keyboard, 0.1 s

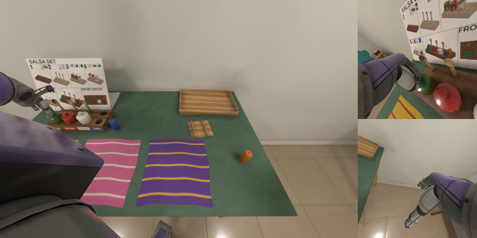R 571 222 58, 0 100 0, 47 0 88, 96, tips 15 -12 123, 21 106 124, 4 106 125, -13 107 122. L -655 428 431, -6 100 2, 79 6 -61, 7, tips 14 -36 124, 23 -59 125, 6 -56 126, -10 -43 56. Base. Head 28 48. Camera 535, 0 74 67, 100 0 0

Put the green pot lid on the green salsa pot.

L> f2 x7
